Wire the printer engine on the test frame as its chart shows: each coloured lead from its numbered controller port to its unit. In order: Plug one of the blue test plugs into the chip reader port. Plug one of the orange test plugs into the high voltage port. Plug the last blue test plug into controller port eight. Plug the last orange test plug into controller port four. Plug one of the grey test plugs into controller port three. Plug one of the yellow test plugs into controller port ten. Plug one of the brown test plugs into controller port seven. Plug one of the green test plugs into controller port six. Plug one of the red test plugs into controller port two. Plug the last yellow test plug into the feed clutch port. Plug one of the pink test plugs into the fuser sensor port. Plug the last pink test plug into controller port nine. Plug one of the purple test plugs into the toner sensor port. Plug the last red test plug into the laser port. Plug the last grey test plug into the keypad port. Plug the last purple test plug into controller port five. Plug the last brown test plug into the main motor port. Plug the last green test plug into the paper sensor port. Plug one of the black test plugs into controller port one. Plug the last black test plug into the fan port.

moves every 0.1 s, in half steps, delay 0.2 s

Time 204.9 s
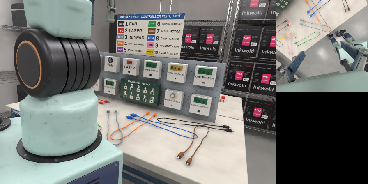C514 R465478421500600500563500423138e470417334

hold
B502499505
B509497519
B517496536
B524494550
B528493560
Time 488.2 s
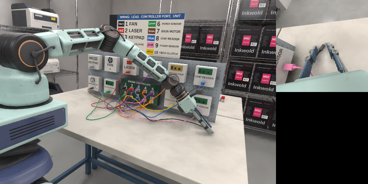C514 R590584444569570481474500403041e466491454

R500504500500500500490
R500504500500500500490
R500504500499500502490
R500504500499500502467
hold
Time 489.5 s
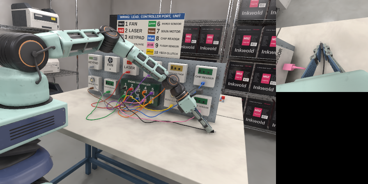C514 R590584444568571481474500403011e465493455

R501502498e483534514
Re481542515
Re479546515
R497496497
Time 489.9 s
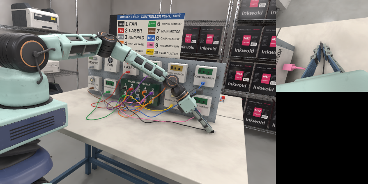C514 R590584443568571482474500403011e462500458

R484486489
R470468481501500498500
R450450471501498498500
R433442464500496500500e462386493
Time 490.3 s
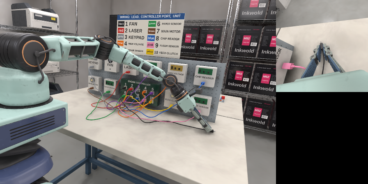C514 R587581441569570482474500403011e458497459

R422442467499492502500e469364472
R419448478499488504500e482344441
R417458492499484504500e503342405
R420464504499484502500e506366393
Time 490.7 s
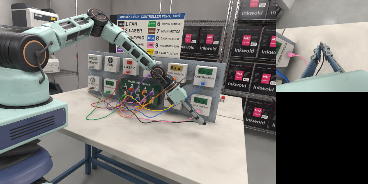C514 R571568435570570487481500402011e452465451

R415466521499480502500e489394407
R407470533499478502500e466424436
R402472542499478502500e453440453
R402474544499478502500
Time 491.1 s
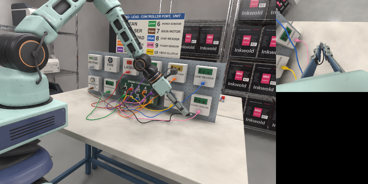C514 R551561439571570497495500400011e450441431

R404476543501478504500
R404476543500478506500
R402476544498478506500
R402476544498478508500
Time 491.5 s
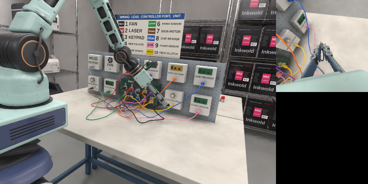C514 R530555448569572509513500401011e438430422

R402476544497478510500
R402476544499478512500
R402478542497480512500
R404478543497480512500
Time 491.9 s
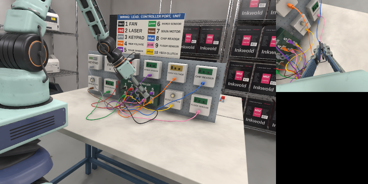C514 R507549458562576519529500404011e425424413

R401476546497478510500
R402474544498478508500
R402474544499478504500
R401476546499476502500
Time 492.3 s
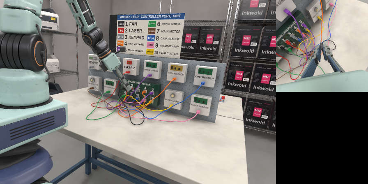C514 R485544467553580526544500410011e420419401

R401476546499476502500
R404476545499478502500
R404476545502478501500
R403476547502478499500
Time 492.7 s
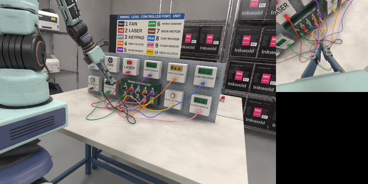C514 R463538477547581535559499420011e418418393

R403474547504478495500
R405474547506478493500
R416476561508478494500
R434480577510478495500
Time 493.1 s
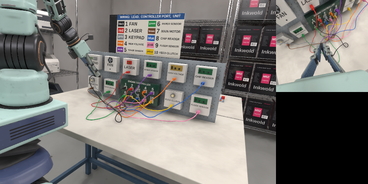C514 R441532487544578544572499431011e416418392

R469490593510476495500
R508498602507476496500
R537502602507480498500
R551504598507484498500e494522565
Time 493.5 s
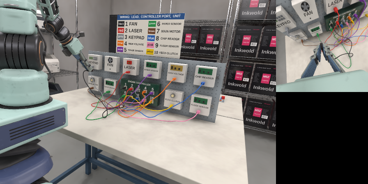C514 R434530506539574556583499444011e412420402

R553504588504490499500
R549504583504494499500
R542502564
R529500544
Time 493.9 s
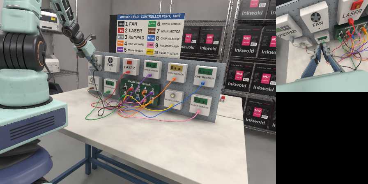C514 R444531526535572561587500451011e412425417

R517498526
R511500514
R505500506
hold
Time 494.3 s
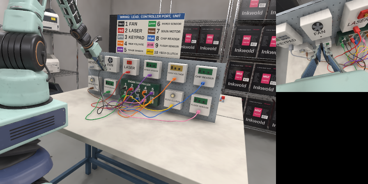C514 R448532533535571561587500451011e414428422

hold
hold
R511500505500498500500
R519498512502496501500
R519498514
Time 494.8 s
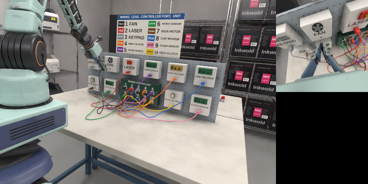C514 R449532533534571562587500451011e415428422

R511498512
R505500510
R504500509
R504500509
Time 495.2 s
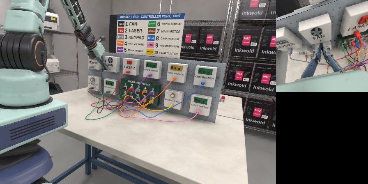C514 R452531536533570563588501453011e416429424

R505500510
R510500515
R513500520
R513500520
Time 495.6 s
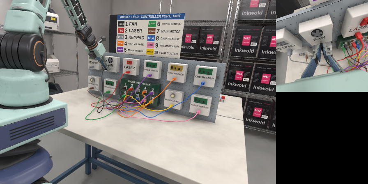C514 R453531538533571563588500453011e418429425

R513500520
R510500515
hold
R507500510
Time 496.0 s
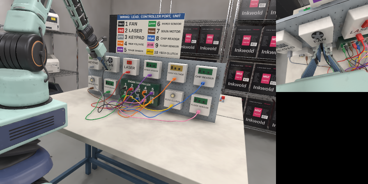C514 R453531539533571562588500452011e420430426

R505500506
R503500503
R502500501
hold
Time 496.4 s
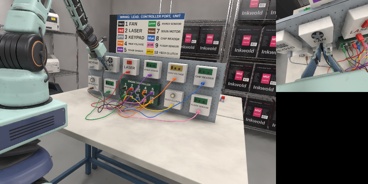C514 R453531539533571562588501452011e419430426

hold
R502500501500500500515
hold
hold
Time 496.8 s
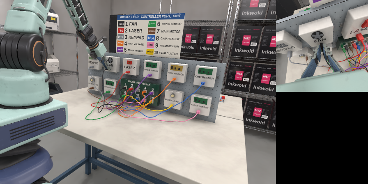C514 R453531539533571563588501453011e419430426

hold
R499498498
R493494488
R486488475
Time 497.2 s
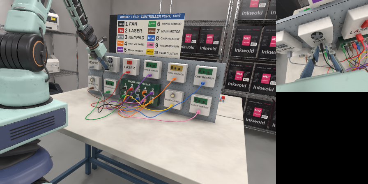C514 R454531539533571563588501453026e419430425

R475478457e481476457
R466470438498500499500
R455470418491500504500
R450474406483502508500
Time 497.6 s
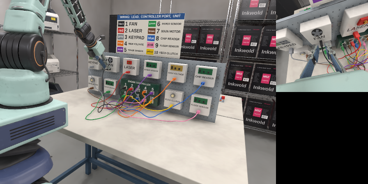C514 R450528532533570563588501453026e416425416

R447480401478502510500
R442488400473500513500
R443494402473500513500
R448496408475500514500
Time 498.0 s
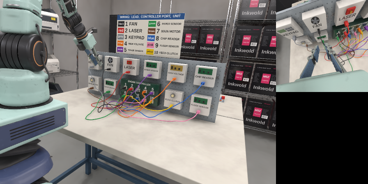C514 R439522511529579554588500452026e418419398

R454496422478500512500
R462498437483500510500
R474500455488500505500
R485498473
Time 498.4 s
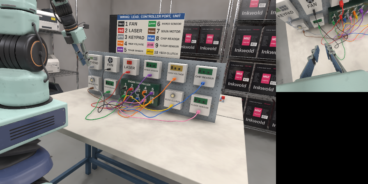C514 R428521493522589541588500452026e417417386

R493500488
R497500497498500501500
hold
hold
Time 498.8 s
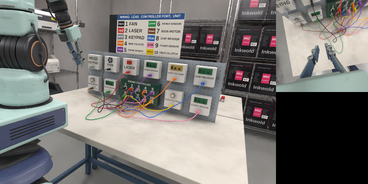C514 R425521487521590537588500452026e417417384

hold
hold
hold
hold
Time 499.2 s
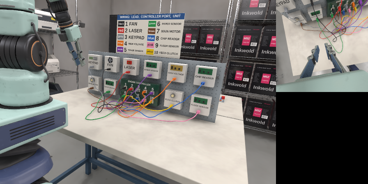C514 R425521487520591537588500452026e417417384

hold
hold
hold
hold
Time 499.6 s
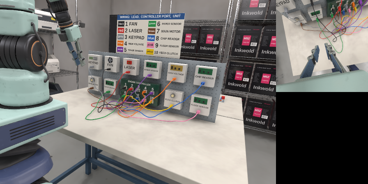C514 R425521488520591537588500452026e417417384

hold
hold
hold
hold
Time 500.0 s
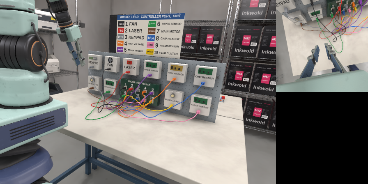C514 R425521488520591537588500452026e417417384

done
